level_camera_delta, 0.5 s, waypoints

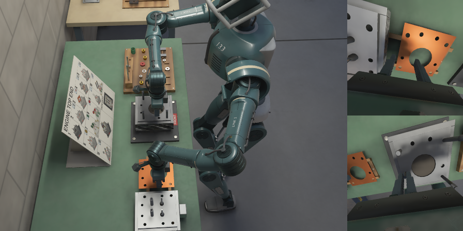R -63 1260 1010, -2 100 1, -7 -1 100, 9. L -50 1346 732, 0 100 1, -6 -1 100, 49. Base. Camera 1382, 1 79 62, 100 -1 0

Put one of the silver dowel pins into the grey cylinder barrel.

R507513501500500497497 L500500500
